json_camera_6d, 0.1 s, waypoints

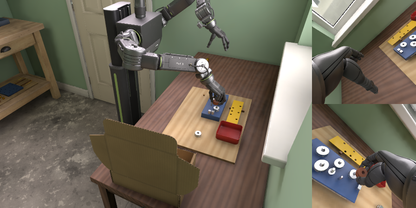R 291 -13 1129, 3 80 60, 90 24 -36, 22, tips 13 21 104, 21 56 106, 5 57 105, -9 35 47, -18 35 43. L 336 -310 1284, 3 80 60, -90 -24 37, 81, tips 13 10 103, 18 -89 104, 3 -90 105, -11 -90 102, -24 -88 86. Base. Camera 770, -3 -80 -60
{"right": {"position": [0.291, -0.013, 1.129], "rotation": [0.437, -0.550, 0.712, 0.899, 0.242, -0.365], "gripper": 0.022, "thumb": [0.013, 0.021, 0.104], "index": [0.021, 0.056, 0.106], "middle": [0.005, 0.057, 0.105], "ring": [-0.009, 0.035, 0.047], "little": [-0.018, 0.035, 0.043]}, "left": {"position": [0.336, -0.310, 1.284], "rotation": [-0.444, 0.546, -0.711, -0.896, -0.244, 0.372], "gripper": 0.081, "thumb": [0.013, 0.010, 0.103], "index": [0.018, -0.089, 0.104], "middle": [0.003, -0.090, 0.105], "ring": [-0.011, -0.090, 0.102], "little": [-0.024, -0.088, 0.086]}, "base": [0.000, 0.000, 0.000]}

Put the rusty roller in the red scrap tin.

{"right": {"position": [0.306, 0.033, 1.084], "rotation": [0.438, -0.548, 0.713, 0.899, 0.240, -0.368], "gripper": 0.008, "thumb": [0.015, 0.042, 0.097], "index": [0.019, 0.043, 0.102], "middle": [0.004, 0.047, 0.101], "ring": [-0.008, 0.034, 0.048], "little": [-0.018, 0.034, 0.043]}, "left": {"position": [0.336, -0.310, 1.284], "rotation": [-0.444, 0.545, -0.711, -0.896, -0.243, 0.372], "gripper": 0.081, "thumb": [0.013, 0.010, 0.103], "index": [0.018, -0.089, 0.104], "middle": [0.003, -0.090, 0.105], "ring": [-0.011, -0.090, 0.102], "little": [-0.024, -0.088, 0.086]}, "base": [0.000, 0.000, -0.001]}
